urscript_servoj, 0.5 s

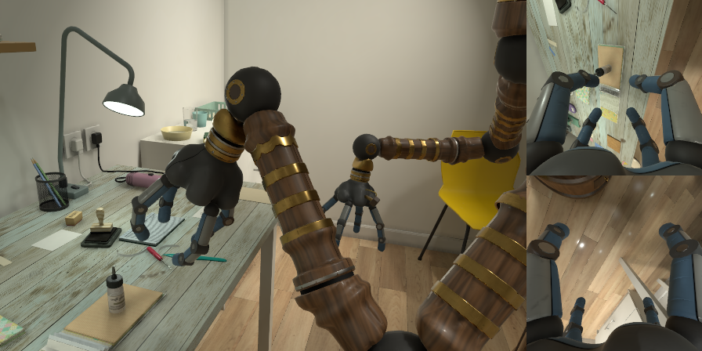R joints 107 53 -116 124 53 -83 37, 433 -395 675, 10 17 -98, 97 -22 6, 195, tips 0 -110 179, 109 0 179, 0 109 179, -109 0 179. L joints 45 35 -53 126 24 -115 73, 685 252 940, 49 1 -87, -60 -72 -34, 80, tips 0 50 179, 50 0 179, 0 -50 179, -49 0 179. Torso joints 268. Camera 356 839 1275, 26 -91 -32, -96 -29 3
servoj([1.8642, 0.9314, -2.0163, 2.1576, 0.9237, -1.4541, 0.6431]) # right
rq_move(0) # right
set_thumb([0.000, -0.110, 0.179]) # right
set_index([0.109, 0.000, 0.179]) # right
set_middle([0.000, 0.109, 0.179]) # right
set_ring([-0.109, 0.000, 0.179]) # right
servoj([0.7804, 0.6073, -0.9203, 2.1940, 0.4193, -1.9994, 1.2716]) # left
rq_move(150) # left
set_thumb([0.000, 0.050, 0.179]) # left
set_index([0.050, 0.000, 0.179]) # left
set_middle([0.000, -0.050, 0.179]) # left
set_ring([-0.049, 0.000, 0.179]) # left
set_torso([0.268])

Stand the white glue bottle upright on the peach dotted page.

servoj([0.8212, 0.6377, -0.9724, 2.2132, 0.4636, -2.0100, 1.3200]) # left
set_ring([-0.050, 0.000, 0.179]) # left
